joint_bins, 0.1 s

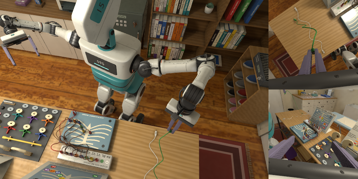R joints 139 115 -101 98 -43 100 -54, 309 -432 353, 42 79 -44, 88 -47 0, 128. L joints 40 118 -15 104 -61 99 -2, 304 498 362, 20 -3 -98, -13 -99 0, 11. Torso joints 318. Base. Camera 639 459 1145, -48 -24 -84, -47 88 2

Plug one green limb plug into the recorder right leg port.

128 128 128 128 128 128 128 255 131 126 135 121 130 128 121 0 128 128 128 128
